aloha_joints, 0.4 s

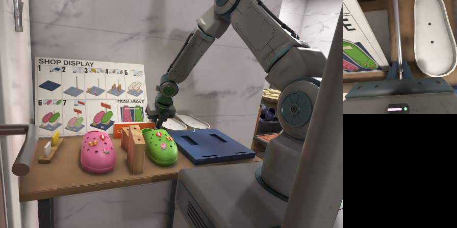R joints 0 50 15 99 -68 14 -112, 678 106 818, 44 3 -90, 6 -100 0, 15. Torso joints 525. Camera -248 420 1159, 89 -37 -27, -35 -93 11
[0.000, 0.873, 0.259, 1.729, -1.191, 0.244, -1.956, 0.14, 0.525]

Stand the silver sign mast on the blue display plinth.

[0.224, 0.825, 0.536, 1.709, -0.959, 0.463, -2.227, 0.00, 0.525]
